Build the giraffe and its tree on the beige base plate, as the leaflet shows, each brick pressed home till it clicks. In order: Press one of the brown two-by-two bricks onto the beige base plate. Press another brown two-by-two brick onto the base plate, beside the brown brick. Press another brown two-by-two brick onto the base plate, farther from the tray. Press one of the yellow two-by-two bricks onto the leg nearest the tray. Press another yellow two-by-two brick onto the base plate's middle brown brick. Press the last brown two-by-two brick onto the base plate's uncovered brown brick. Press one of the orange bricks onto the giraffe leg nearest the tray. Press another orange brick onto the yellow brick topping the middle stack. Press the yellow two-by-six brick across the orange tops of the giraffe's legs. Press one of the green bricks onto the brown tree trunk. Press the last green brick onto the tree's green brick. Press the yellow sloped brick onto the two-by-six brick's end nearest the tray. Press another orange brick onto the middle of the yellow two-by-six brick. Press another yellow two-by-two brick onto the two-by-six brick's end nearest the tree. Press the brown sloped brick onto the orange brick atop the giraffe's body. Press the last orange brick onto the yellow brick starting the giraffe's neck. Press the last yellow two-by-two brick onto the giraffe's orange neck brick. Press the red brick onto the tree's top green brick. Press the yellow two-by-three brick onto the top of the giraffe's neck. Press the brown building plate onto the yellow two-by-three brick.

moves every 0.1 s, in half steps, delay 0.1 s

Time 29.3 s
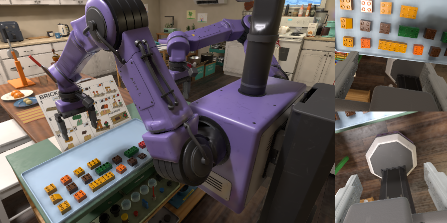C528 R508586433500600500570500571094e582523472 L421600399500600500570500571094e477507350

hold
B499500497
B498500490
B496500480
B494500469
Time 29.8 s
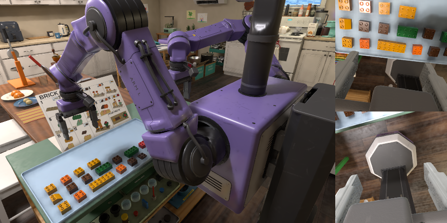C528 R510586433500600500571500570094e583523472 L422600401500600500571500570094e477507350

L503498503 B491500458
R504500501 B489500449
L503498503 B488501440
B486501433
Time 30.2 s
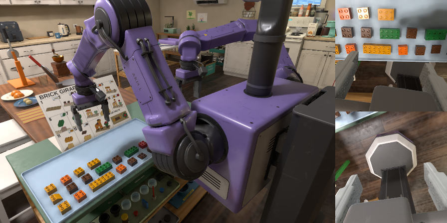C528 R521586437500600500579500561094e597523467 L430600415500600500579500562094e479507357

B485501426
L502500501 B483501421
B483501416
B482502413
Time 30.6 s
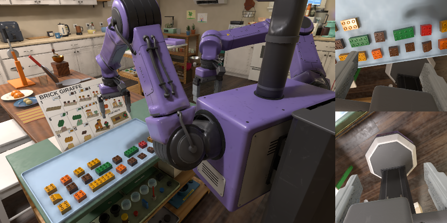C528 R541586439500600500590500544094e621523454 L448600437500600500590500544094e483507369

B482502411
B481502411
B482502413
B482502415
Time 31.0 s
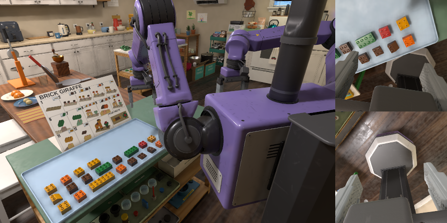C528 R566586436500600500598500521094e646523431 L474600457500600500598500521094e492507383

B483501419
B484501424
B485501430
B487501436
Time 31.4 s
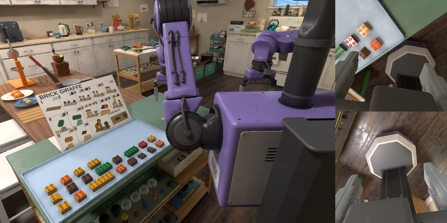C528 R586586428500600500600500499094e664523405 L502600469500600500600500499094e503507393

B489501445
B491501454
L498502500 B492501464
L496500501 B494500474
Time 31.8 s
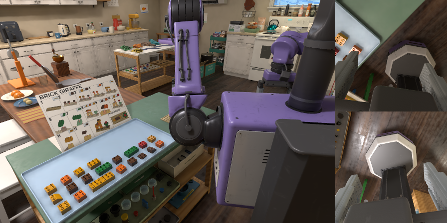C528 R599586421500600500599500484094e673523385 L521600473500600500599500484094e512507398

L496500499 B497500484
R496500501 L496500499 B501500493
R496500503 B509500496
L498502502 B520500492
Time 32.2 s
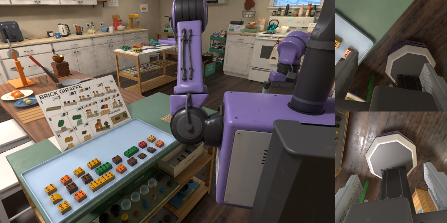C528 R602586419500600501598500480094e675523378 L526599474500600500598500480094e515507400

B533500486
B545499480
B555499476
L503502505 B563499473
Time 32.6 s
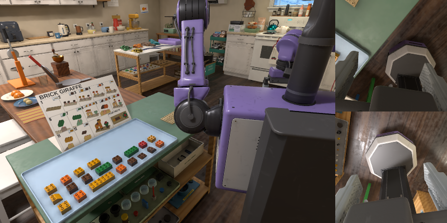C528 R607586431500600501597500476094e678523387 L534599489500600500597500476094e519507412

R502500501 B568498472
B571498470
B572498471
B570498474
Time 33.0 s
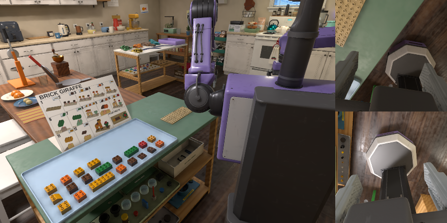C528 R621586455500600500595500469094e688523403 L552600518500600500595500469094e531507442

B565498473
B558499477
B550499481
B539499485
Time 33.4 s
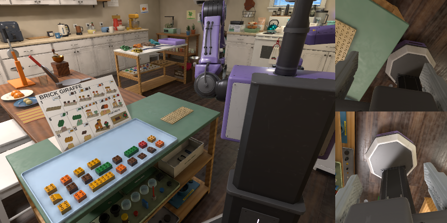C528 R636586476500600500593500462094e699523420 L571600544500600500593500463094e545507470

B527500488
B514500496
B504500503
R496498495 B499500513
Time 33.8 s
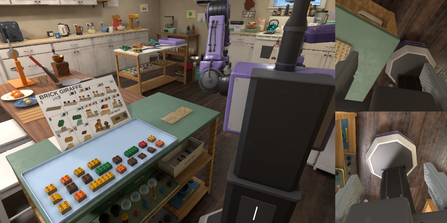C528 R642586484500600500592500460094e704523428 L579600553500600500592500460094e552507483

B499500527
L496500500 B500500540
R498502505 B500500551
B500500561
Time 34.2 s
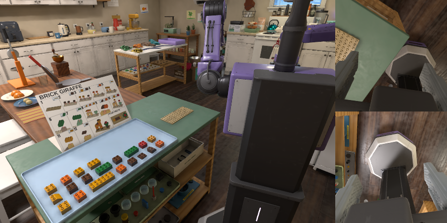C528 R635586486500600500594500467094e703523434 L567599551500600500594500467094e548507480

B500500570
L497498497 B500500577
B500500581
B500500584
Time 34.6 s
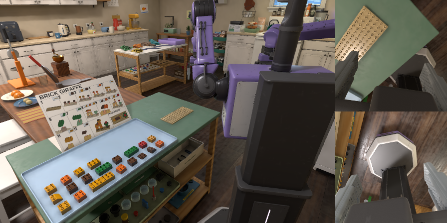C528 R619586493500600500599500486094e696523454 L539599543500600500599500486094e535507470

B500500585
B500500585
B500500581
B500500576
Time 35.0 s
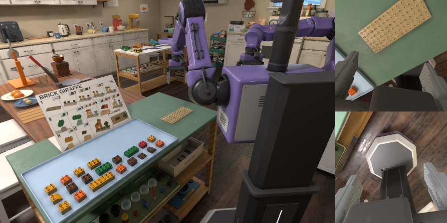C528 R598586496500600500600500509094e682523476 L509600526500600500600500509094e522507454

B500500569
B500500561
B500500550
B500500539
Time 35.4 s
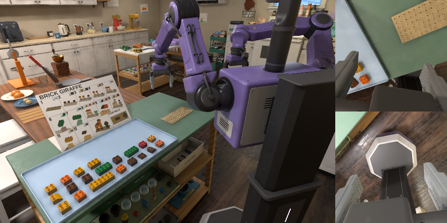C528 R581586495500600500596500528094e666523492 L488600509500600500596500528094e514507439

L502500501 B500500527
L504500501 B500500514
R504500501 L503500503
hold
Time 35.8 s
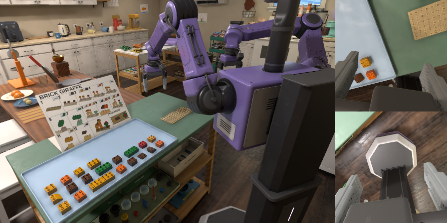C528 R575586494500600500594500534094e659523498 L482600501500600500594500534094e511507433

hold
hold
hold
hold
